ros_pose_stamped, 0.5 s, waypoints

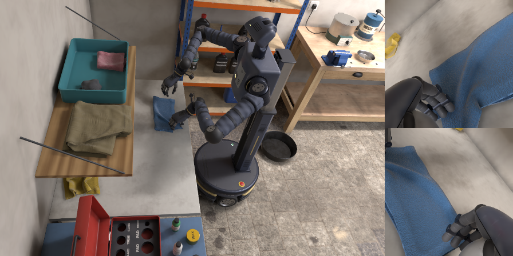R 497 -132 865, 0 0 -100, 86 51 0, 29, tips 15 25 124, 21 69 126, 4 69 125, -13 70 121, -27 72 109. L 463 108 819, 3 1 -100, -99 -13 -3, 36, tips 15 -21 125, 21 -73 125, 4 -72 125, -13 -73 121, -28 -75 109. Base. Camera 673 1385 2204, -16 -66 -73, -99 9 13
right_pose: {position: {x: 0.4969, y: -0.1322, z: 0.8654}, orientation: {x: 0.493, y: 0.870, z: 0.000, w: 0.000}}
right_gripper: {position: 0.0295}
right_thumb: {thumb_x: 0.0153, thumb_y: 0.0248, thumb_z: 0.1240}
right_index: {index_x: 0.0210, index_y: 0.0690, index_z: 0.1255}
right_middle: {middle_x: 0.0035, middle_y: 0.0695, middle_z: 0.1250}
right_ring: {ring_x: -0.0127, ring_y: 0.0699, ring_z: 0.1213}
right_little: {little_x: -0.0275, little_y: 0.0719, little_z: 0.1089}
left_pose: {position: {x: 0.4632, y: 0.1085, z: 0.8194}, orientation: {x: -0.753, y: 0.658, z: -0.009, w: 0.012}}
left_gripper: {position: 0.0363}
left_thumb: {thumb_x: 0.0153, thumb_y: -0.0211, thumb_z: 0.1246}
left_index: {index_x: 0.0209, index_y: -0.0725, index_z: 0.1248}
left_middle: {middle_x: 0.0043, middle_y: -0.0723, middle_z: 0.1253}
left_ring: {ring_x: -0.0127, ring_y: -0.0735, ring_z: 0.1214}
left_little: {little_x: -0.0279, little_y: -0.0746, little_z: 0.1088}
base: {forward: 0.0000, left: 0.0000, turn_left: 0.000}

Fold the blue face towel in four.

right_pose: {position: {x: 0.4973, y: -0.1321, z: 0.8655}, orientation: {x: 0.493, y: 0.870, z: 0.000, w: 0.000}}
right_gripper: {position: 0.0296}
right_thumb: {thumb_x: 0.0149, thumb_y: 0.0254, thumb_z: 0.1246}
right_index: {index_x: 0.0205, index_y: 0.0693, index_z: 0.1249}
right_middle: {middle_x: 0.0035, middle_y: 0.0696, middle_z: 0.1250}
right_ring: {ring_x: -0.0127, ring_y: 0.0700, ring_z: 0.1213}
right_little: {little_x: -0.0274, little_y: 0.0719, little_z: 0.1089}
left_pose: {position: {x: 0.4703, y: 0.1102, z: 0.8170}, orientation: {x: -0.753, y: 0.658, z: -0.007, w: 0.010}}
left_gripper: {position: 0.0179}
left_thumb: {thumb_x: 0.0154, thumb_y: -0.0314, thumb_z: 0.1247}
left_index: {index_x: 0.0209, index_y: -0.0635, index_z: 0.1254}
left_middle: {middle_x: 0.0043, middle_y: -0.0626, middle_z: 0.1252}
left_ring: {ring_x: -0.0127, ring_y: -0.0634, ring_z: 0.1214}
left_little: {little_x: -0.0280, little_y: -0.0636, little_z: 0.1088}
base: {forward: 0.0001, left: 0.0000, turn_left: 0.000}
